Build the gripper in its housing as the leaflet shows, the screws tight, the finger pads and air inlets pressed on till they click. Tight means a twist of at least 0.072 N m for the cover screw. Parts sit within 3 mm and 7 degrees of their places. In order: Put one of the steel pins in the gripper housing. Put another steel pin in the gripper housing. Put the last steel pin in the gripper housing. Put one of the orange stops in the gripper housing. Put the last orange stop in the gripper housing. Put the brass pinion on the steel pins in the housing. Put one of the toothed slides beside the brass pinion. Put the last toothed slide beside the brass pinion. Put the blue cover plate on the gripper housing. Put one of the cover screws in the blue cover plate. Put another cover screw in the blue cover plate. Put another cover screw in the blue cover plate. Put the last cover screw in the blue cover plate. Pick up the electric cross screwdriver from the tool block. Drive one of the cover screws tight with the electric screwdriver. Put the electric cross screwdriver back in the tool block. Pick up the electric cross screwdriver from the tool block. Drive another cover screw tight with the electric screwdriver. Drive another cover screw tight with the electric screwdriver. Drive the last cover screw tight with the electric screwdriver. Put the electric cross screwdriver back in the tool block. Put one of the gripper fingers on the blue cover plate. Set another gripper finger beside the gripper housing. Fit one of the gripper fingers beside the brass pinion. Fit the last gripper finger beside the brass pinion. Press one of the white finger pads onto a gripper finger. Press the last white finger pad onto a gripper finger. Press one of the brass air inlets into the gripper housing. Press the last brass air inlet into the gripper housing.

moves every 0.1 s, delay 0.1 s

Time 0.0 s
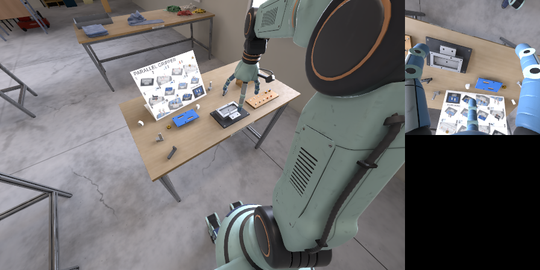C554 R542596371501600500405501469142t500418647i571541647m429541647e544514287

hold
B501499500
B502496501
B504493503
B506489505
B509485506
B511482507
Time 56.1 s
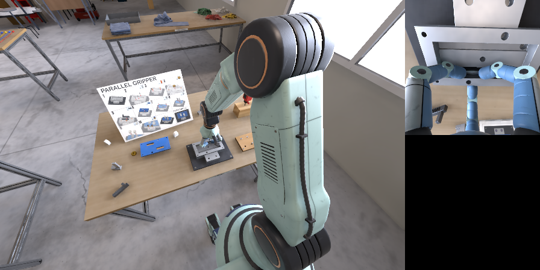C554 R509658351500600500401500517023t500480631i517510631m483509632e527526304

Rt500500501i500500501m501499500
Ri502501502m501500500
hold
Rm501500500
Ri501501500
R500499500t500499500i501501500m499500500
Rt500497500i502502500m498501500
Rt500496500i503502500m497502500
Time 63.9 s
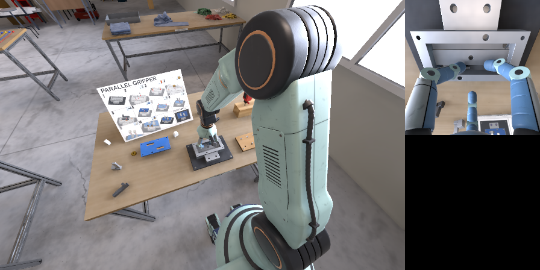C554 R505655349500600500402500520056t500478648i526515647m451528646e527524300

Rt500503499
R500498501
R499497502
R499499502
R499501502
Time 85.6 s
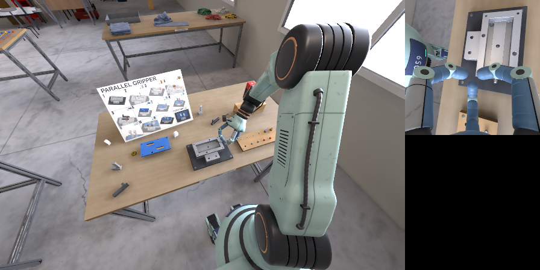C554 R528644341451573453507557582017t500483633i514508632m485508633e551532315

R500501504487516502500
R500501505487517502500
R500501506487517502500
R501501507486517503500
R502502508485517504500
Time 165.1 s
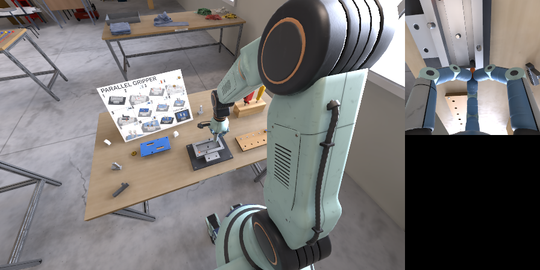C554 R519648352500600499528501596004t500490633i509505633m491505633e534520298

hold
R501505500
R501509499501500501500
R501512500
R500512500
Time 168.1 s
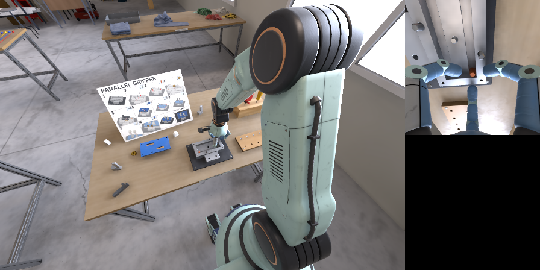C554 R519655352500600500528500596037t500473632i523513633m477513633e533523302

R500483500
R500478500
R494483499500502500500
R483493497500504500500
R467499495500507500500
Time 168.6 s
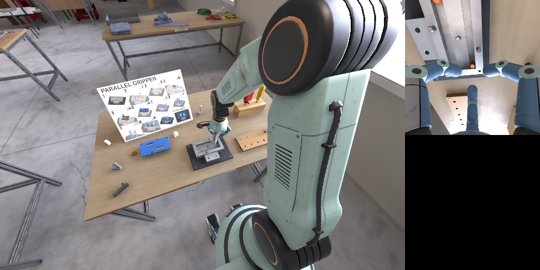C554 R516647352500600500531500595037t500473632i523513633m477513633e533520296

R452500493499511500500
R441501491499514501500
R436501490500515501500
R434501490500515501500
R434501490500515501500
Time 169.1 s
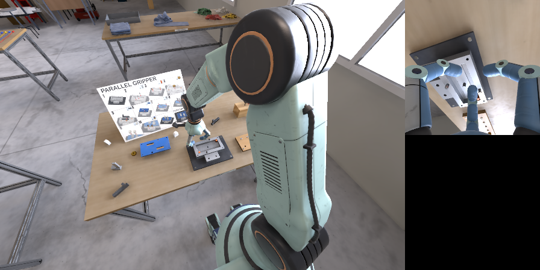C554 R484647348500600500554500584037t500473632i523513633m477513633e520524297

R434501490500516501500
R435501489500516501500
R434502489500515501500
R434502490499515501500
R435501490499515501500
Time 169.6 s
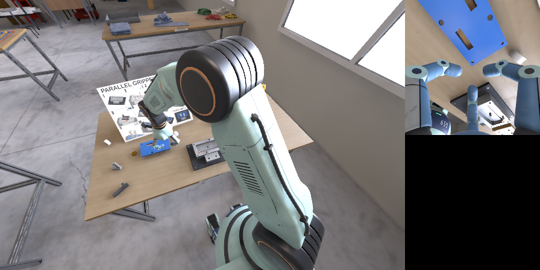C554 R452648343501600500575499567037t500473632i523513633m477513633e505531297

R434501490500516501500
R435501490500515501500
R438501490500514501500
R447501492500512501500
R460501494500509501500
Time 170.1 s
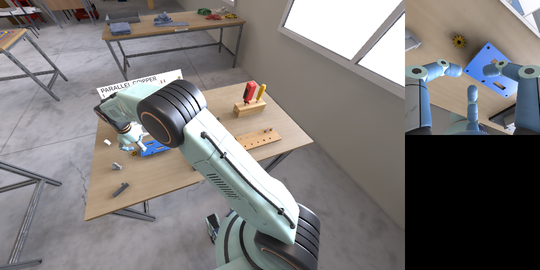C554 R416648338501600500590500543037t500473632i523513633m477513633e485548297

R475506496500506501500
R489515499
R498520501
R500519501
R500514500
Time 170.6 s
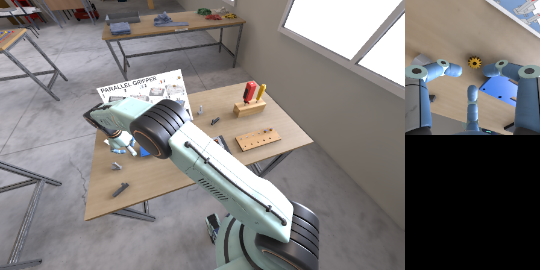C554 R407655337500600500593500536037t500473632i523513633m477513633e477560296

R500506500
hold
hold
R500500500500501500500
hold
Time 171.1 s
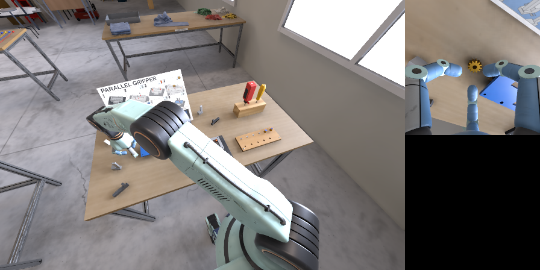C554 R407657337500600500593500536037t500473632i523513633m477513633e477561297

R501503502
R501506505500501500500
R500512504
R500516501
R500515500
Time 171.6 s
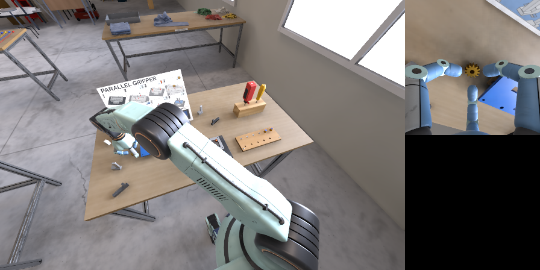C554 R407661338500600500594500535037t500473632i523513633m477513633e476563298

R500511500
R500506500
hold
hold
Rt500507500i495497500m505497500
Rt500513500i489494500m511494500
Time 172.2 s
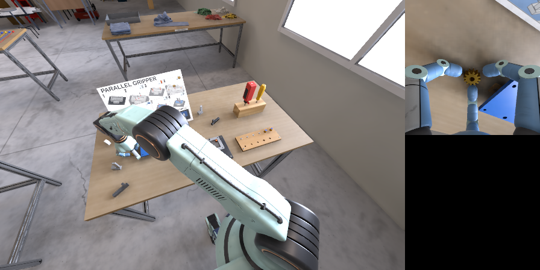C554 R407665338500600500594500535036t500474633i522513633m477513633e475566298

hold
Rt500506500i493496500
Rt500498498i498498497m502498497
Rt500499497i496497495m504497495
Rt500500497
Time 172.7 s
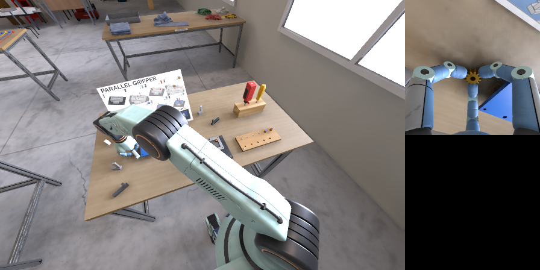C554 R407665338500600500594500535022t500480633i517509633m483509633e475566298

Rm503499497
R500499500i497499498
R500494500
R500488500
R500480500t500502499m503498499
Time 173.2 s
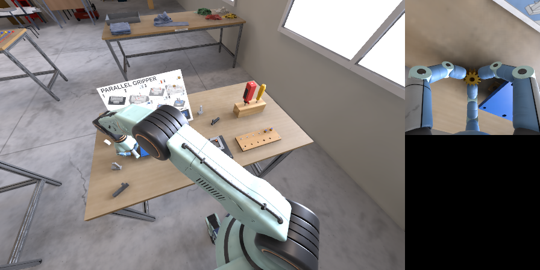C554 R407663338500600500594500535022t500480632i516509632m483509632e476565298

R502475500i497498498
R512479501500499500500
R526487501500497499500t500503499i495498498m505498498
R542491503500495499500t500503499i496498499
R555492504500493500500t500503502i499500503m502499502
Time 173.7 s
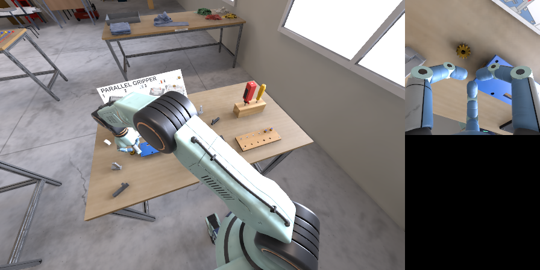C554 R415654338500600500593500538015t500482631i513507630m487507630e481555297

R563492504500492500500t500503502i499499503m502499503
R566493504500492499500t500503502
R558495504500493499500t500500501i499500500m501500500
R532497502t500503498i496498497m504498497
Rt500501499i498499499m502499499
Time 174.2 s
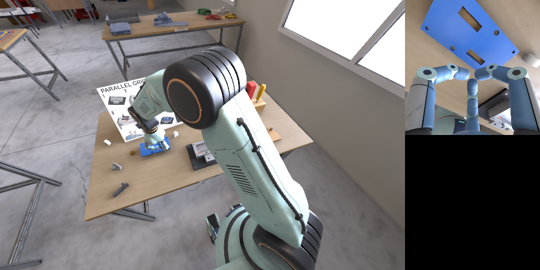C554 R447650340499600501587500550009t500486632i510506632m490506632e501534297

Rt500503498i496498498m504498498
R499500500500500500500t500503499i497498498m504498498
R496497500t500499500i501500499m499500499
R488494499t500490501i510505501m490506501
R473495498t500485502i515509502m485509502
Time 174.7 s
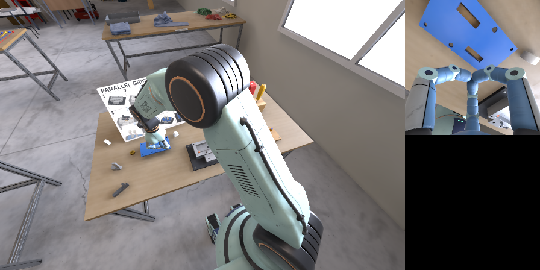C554 R445649340499600501587500550007t500486631i510505630m491505630e500534296

R461498498500499500500t500487502m486508503
R454501498t500493501
R451503497499499500500m496502501
R450506496
R451509497500499500500
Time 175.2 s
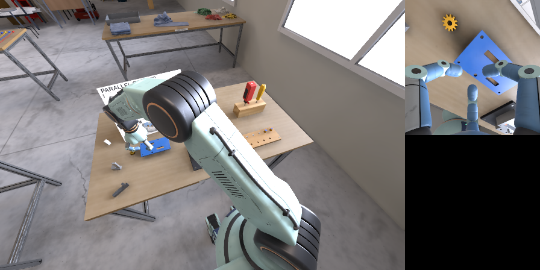C554 R420649338500600500586500551036t500473633i523513632m477513633e486548297

R455513498
R463516498
R478516498
R491513500
R498507500
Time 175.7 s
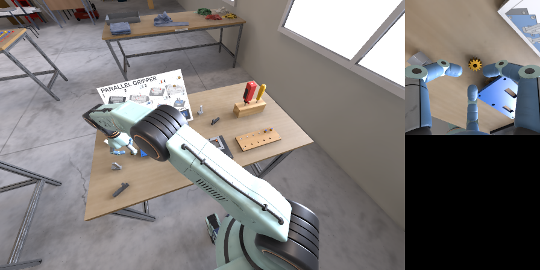C554 R405656338501600500586499552037t500473633i523513632m477513633e476564297

hold
hold
hold
R502503503
R503506506
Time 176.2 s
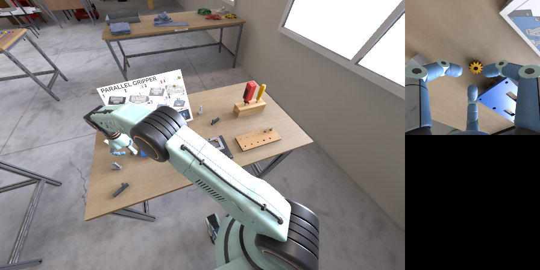C554 R405658338500600500586500552037t500473633i523513632m477513633e475565297

R502512504
R500516501
R500515500
R500511500
R500506500
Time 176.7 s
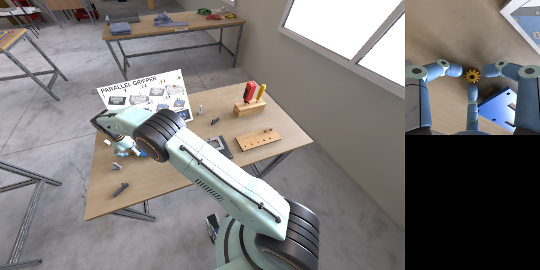C554 R405665339500600500586500552037t500473633i523513632m477513633e474569299

hold
hold
Rt500508500i495497501m506497500
Rt500514500i490494501m511494500
Ri490494500m511494499
Rt500499499i498499499m502499499
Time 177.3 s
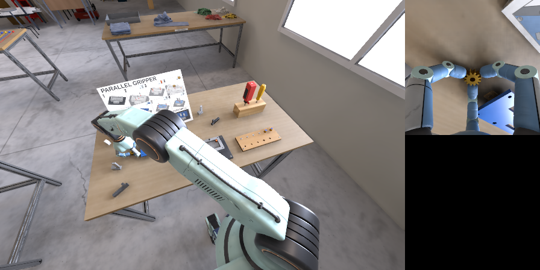C554 R405665339500600500586500552023t500482633i518510634m483510634e474569299

Rt500499497i497498496m503498496
Rt500501496i496497495m504496495
Rm504497496
Rt500504498i496498498m505497498
hold
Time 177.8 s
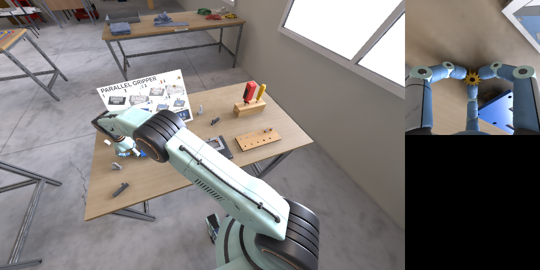C554 R405665339500600500586500552022t500481632i517509632m484509632e474569299

hold
R500496500
R500492500
R500488500
R500486500
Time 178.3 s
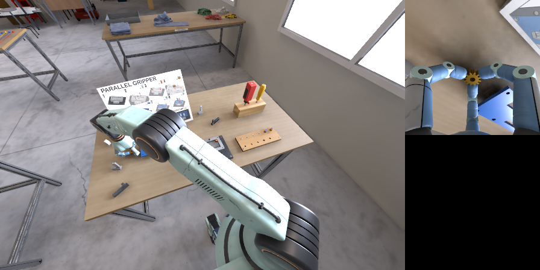C554 R405662339500600500586500552022t500481632i517509632m484509633e475568298

R500487500
R500490500
R500494500
hold
hold
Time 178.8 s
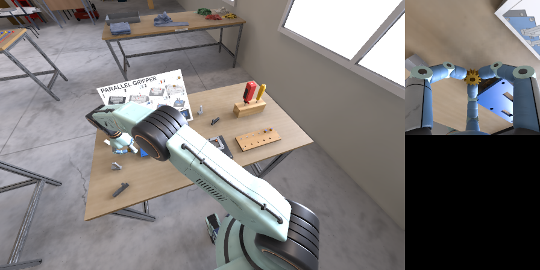C554 R405658339500600500586500552022t500481632i517509632m484509633e475565298

Ri496497498m504496497
R501500500
R505496501
R513491501500499500500
R528488501500497500500
R541488502500496500500
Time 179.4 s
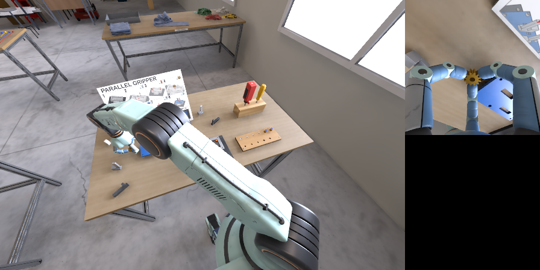C554 R409655339500600500585500553022t500481632i517509632m484509632e480557298

R549489503499496500500
R553492503499496499500
R554494503500496499500
R553494503500496499500
R554495503499496499500
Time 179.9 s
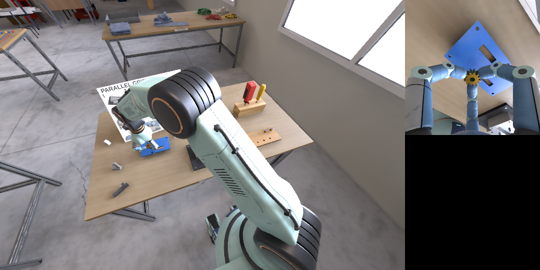C554 R434651340500600500581500559022t500481632i517509632m484509632e493541298

R554496503499495499500
R554497503500495499500
R553497503500496499500
R553498503500496498500
R554499503500496498500
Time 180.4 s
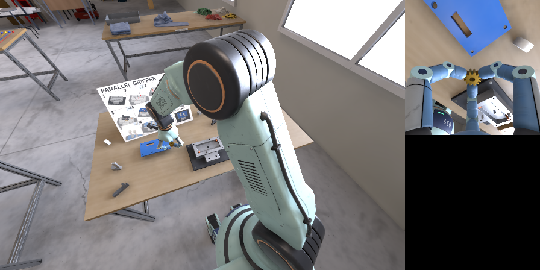C554 R467649342500600499575500566022t500481632i517509632m484509632e513526296

R554499503499495499500
R554500503499495499500
R552502503500496499500
R551503503500496499500
R542505502500497499500i497497499m504496497
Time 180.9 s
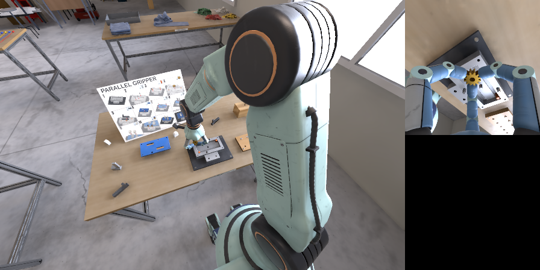C554 R494649343501600499570500572022t500481632i517509632m484509632e524521295

R530507502500498499500
R516510501
R505512501
R500508500
hold
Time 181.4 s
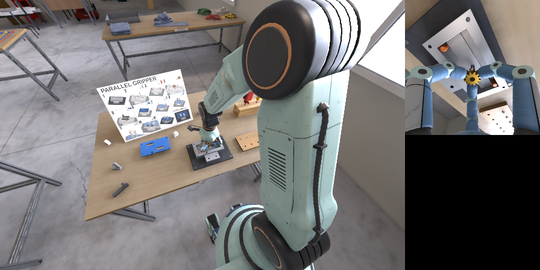C554 R508654343501600498567500574022t500481632i517509633m484509632e528521297

hold
hold
R500501500502499500500
R500502500505499502500
R500503500507500503500
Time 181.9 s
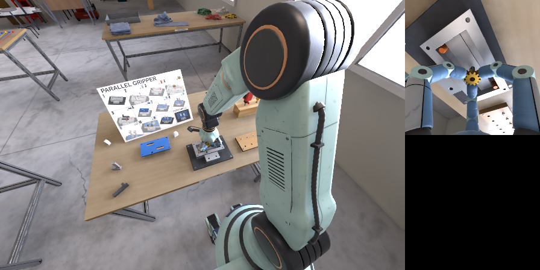C554 R508654343502600500567499575022t500481632i517509633m484508632e528521297

R500504500507500503500
R500505500
R500505500502500501500
hold
hold
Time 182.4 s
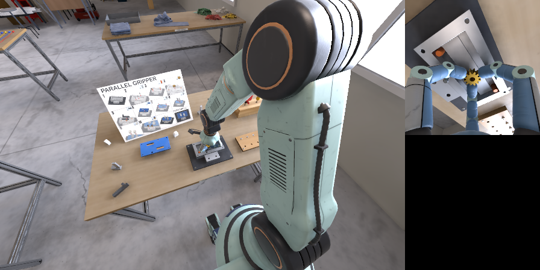C554 R508657344498600509566495575022t500481632i517509633m484508632e528521296

hold
Rt500502500i498498499m502498499
Rt500499500i499500500m501500500
Rt500498500i502501500m498501500
Rt500497499i503502500m498501500
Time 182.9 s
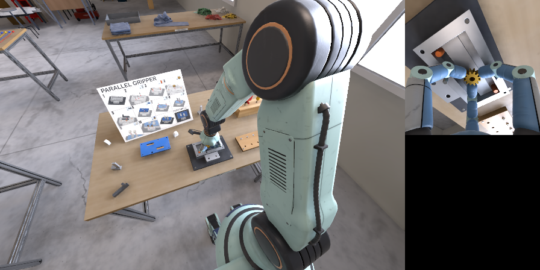C554 R508657344497600509566495575022t500480633i517509633m484509633e528521296

hold
Rt500499500m498501500
R500498500
R500493500
R500486500
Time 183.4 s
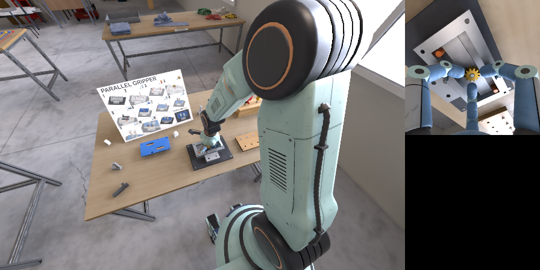C554 R508656343497600509566495575028t500477632i520510633m481510633e529520295

R500479500i500501500m500501500
R500478500
R500483499
R500490500
hold
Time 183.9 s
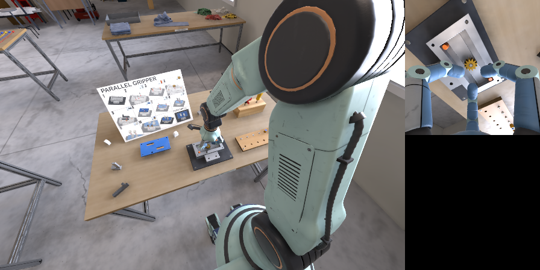C554 R508647343497600509567495574029t500477632i520511633m481511633e532516289

hold
hold
Rt500498502i502501502m498501502
Rt500485511i512507510m487508511
Rt500469515i531518516m468518516
Rt500455513i544526512m455526512
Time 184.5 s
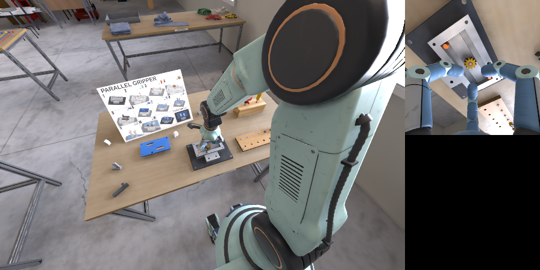C554 R508646344497600509566495575044t500470639i526515639m474515639e532516288

Rt500456505i540523504m460523504
Rt500470499
Rt500485497m490506497
hold
hold
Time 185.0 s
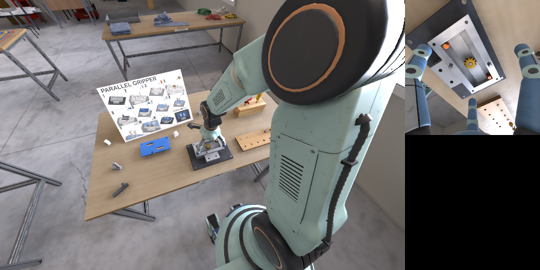C554 R508646344497600509566495575142t500419647i571541647m430541647e532516288

R495497497500497500500t500512500i490494500m510494500
R490494494500495500500t500514500
R484494491499493500500i491495499m510494500
R478496489499490500500t500507500i492496499m509495500
R477497488499489500500t500505500i491495499m509495499
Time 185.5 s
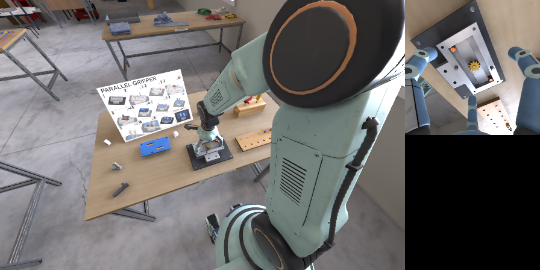C554 R502644341497600508560495580122t500432647i560534647m440534647e530515286

R477497487499489500500t500505500i490495500m509495500
R477498487499489500500t500505500i490494500m509495500
R476499488499489500500t500507500i490494500m510494500
R477499488500489500500t500507500i490494500m510494500
R477499488500489500500t500508500i490494500m510494500
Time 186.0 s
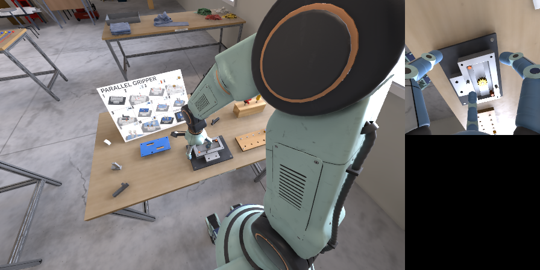C554 R489643334496600506541496591094t500441647i546526647m454526647e526515284

R477499487499489500500t500508500i490494500m510494500
R477499487499489500500t500508500i490494500m510494500
R477499488499489500500t500508500i489494500m511494500
R477500488499489500500t500511500i489494500m511494500
R477500487499490500500t500512500i489494500m511494500
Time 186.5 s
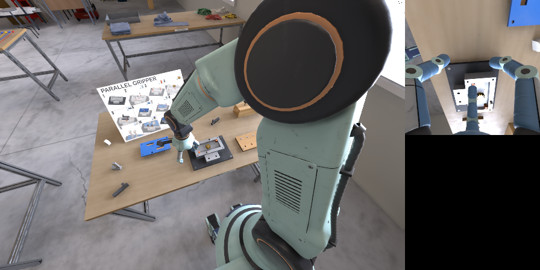C554 R477642328496600505523496597067t500452647i533519647m467519647e523516284

R477500487499490500500t500512500i489494500m511494500
R477500488499489500500t500513500i491495500m507496500
R477500488500489500500t500513500i495497500m505497500
R477500487500489500500t500513500i497498500m504498500
R476500487499489500500t500505498i493496497m508495497
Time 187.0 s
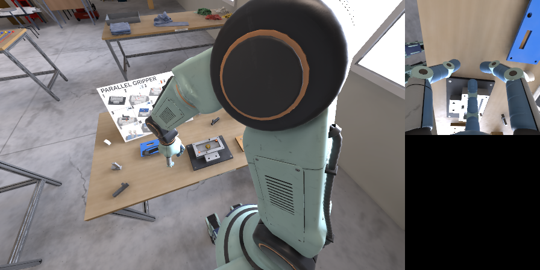C554 R465642321496600503502497600033t500471647i519511647m480512647e517518283

R477501488499489499500t500515493i478487488m522487488
R477501488500489500500t500506498i493496497m507496497
R477501487500489500500t500514495i486492492m514492492
R477500487499489500500t500495504i511507506m489507506
R477501488499489500500
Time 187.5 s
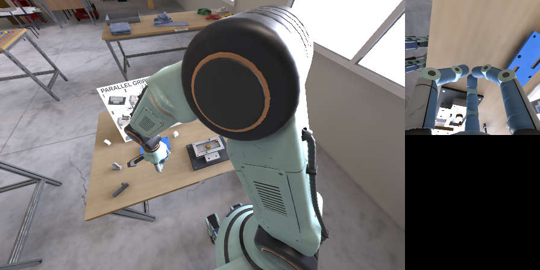C554 R450643313497600502479498598001t500488642i506503641m494503641e508521282

R477501488500489500500t500492504
R477501487500489499500
R477501488500490499500
R477501488499489500500i501501500
R477501488499489500500
